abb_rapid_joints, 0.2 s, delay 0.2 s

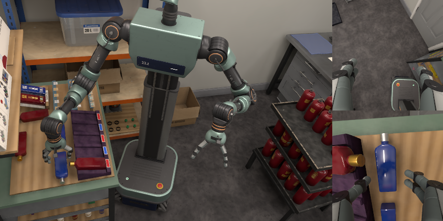R joints 13 23 83 23 -97 61, 483 -389 87, -1 0 -100, 45 -90 -1, 74, tips 0 -46 145, 12 45 146, -12 45 146. L joints -10 41 137 32 -92 119, 421 310 252, 43 0 -90, 0 -100 0, 126, tips 0 75 145, 12 -74 147, -12 -74 147. Torso joints 825. Base. Camera 1253 112 1331, -71 -3 -71, -17 98 13
T_ROB_R: MoveAbsJ [13.2,23.0,82.7,22.8,-96.7,60.7], vmax, fine, tool0;
T_ROB_R: g_MoveTo 73.6;
T_ROB_R: Set_thumb [0.0,-45.8,145.3];
T_ROB_R: Set_index [11.5,44.9,146.4];
T_ROB_R: Set_middle [-11.5,44.9,146.5];
T_ROB_L: MoveAbsJ [-10.4,40.9,136.9,31.9,-92.4,118.8], vmax, fine, tool0;
T_ROB_L: g_MoveTo 126.1;
T_ROB_L: Set_thumb [0.0,75.1,145.4];
T_ROB_L: Set_index [11.5,-74.1,146.5];
T_ROB_L: Set_middle [-11.5,-74.1,146.5];
Set_torso [825.0];
Set_base [0.0,0.0,0.0];

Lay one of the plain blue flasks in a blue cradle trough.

T_ROB_R: MoveAbsJ [12.7,21.8,81.2,21.1,-94.4,60.4], vmax, fine, tool0;
T_ROB_R: g_MoveTo 74.0;
T_ROB_R: Set_thumb [0.0,-46.1,145.3];
T_ROB_R: Set_index [11.5,45.2,146.4];
T_ROB_R: Set_middle [-11.5,45.3,146.5];
T_ROB_L: MoveAbsJ [-10.4,40.9,136.9,32.0,-92.4,118.8], vmax, fine, tool0;
